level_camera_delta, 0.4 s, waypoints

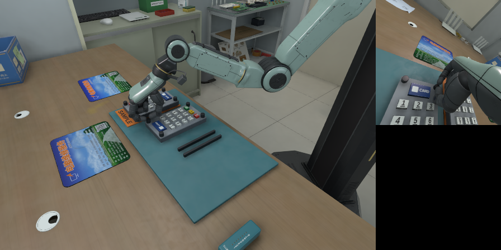R -152 482 643, 0 100 0, -96 0 -28, 0, tips 20 42 129, 25 69 131, 8 53 83, -13 50 74. Base. Camera 522, -2 62 78, 100 2 0

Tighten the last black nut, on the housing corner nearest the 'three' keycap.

R501501500501561501500t504511495i501491496m500500497r500500498 B500500500
